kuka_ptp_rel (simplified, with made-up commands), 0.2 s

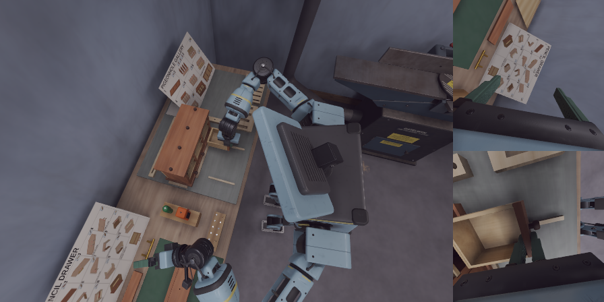R joints 121 47 -114 118 89 -73 -13, 416 -215 73, -1 -1 -100, -99 14 1, 12. L joints 109 63 -72 114 40 -81 -23, 598 382 342, 84 28 -46, 43 15 89, 110. Torso joints 462. Base. Camera 323 271 1182, 9 -37 -92, -99 -15 -3

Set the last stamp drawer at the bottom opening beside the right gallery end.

R: PTP_REL {A1 -0.15, A2 -0.06, A3 0.27, A4 -1.11, A5 0.03, A6 0.11, A7 -1.46}
R: GRIP(0.0)
